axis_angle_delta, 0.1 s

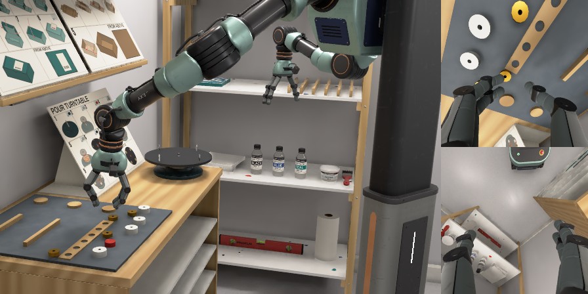R 594 -180 227, 0 0 -100, 0 100 0, 126, tips 0 -75 146, 12 74 147, -12 74 147. L 300 672 65, 13 3 -99, 35 93 8, 33, tips 0 26 146, 12 -25 147, -12 -25 146. Base. Camera -1060 1290 595, 79 -57 -25, -58 -82 3

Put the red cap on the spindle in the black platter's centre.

right position: 0.0 0.0 0.0
left position: -4.8 2.7 -0.5; rotation: -0.19 0.39 0.90 6.8; gripper: 3.3; index: 0.0 0.0 0.0; middle: 0.0 0.1 0.0
base: 0.0 0.0 0.0
